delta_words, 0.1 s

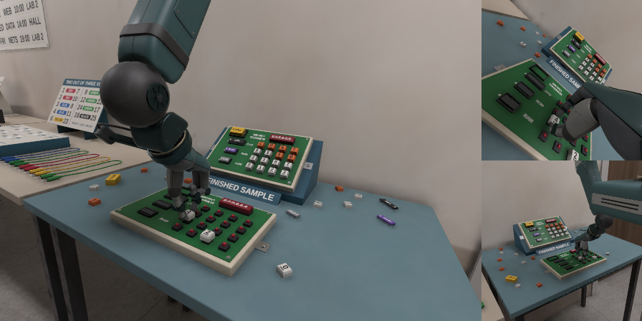R -85 220 402, -2 100 1, 49 0 87, 10, tips 15 28 124, 16 61 125, 6 44 73. Base. Camera 272, 2 29 96, 100 -5 0

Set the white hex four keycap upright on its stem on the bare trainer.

R left 7 up 11 near 8 tipnear 1 cw 4 tipleft 4 open 13t500493500i499511500m500500501 B500500500
